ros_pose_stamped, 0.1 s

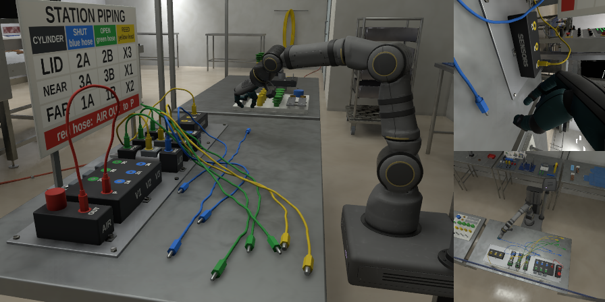R 490 -256 93, -5 -61 -79, 100 -4 -3, 11, tips 13 23 104, 13 56 105, 6 37 62. Base. Camera 293 1011 357, 19 -93 -31, -98 -20 0
pose: {position: {x: 0.4899, y: -0.2563, z: 0.0927}, orientation: {x: 0.677, y: 0.661, z: -0.244, w: 0.213}}
gripper: {position: 0.0112}
thumb: {thumb_x: 0.0129, thumb_y: 0.0226, thumb_z: 0.1044}
index: {index_x: 0.0130, index_y: 0.0559, index_z: 0.1053}
middle: {middle_x: 0.0057, middle_y: 0.0368, middle_z: 0.0621}
base: {forward: 0.0000, left: 0.0000, turn_left: 0.000}

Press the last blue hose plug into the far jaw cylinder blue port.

pose: {position: {x: 0.4829, y: -0.2697, z: 0.0606}, orientation: {x: 0.657, y: 0.656, z: -0.283, w: 0.242}}
gripper: {position: 0.0113}
thumb: {thumb_x: 0.0128, thumb_y: 0.0227, thumb_z: 0.1044}
index: {index_x: 0.0122, index_y: 0.0559, index_z: 0.1054}
middle: {middle_x: 0.0056, middle_y: 0.0367, middle_z: 0.0613}
base: {forward: 0.0000, left: 0.0002, turn_left: 0.000}
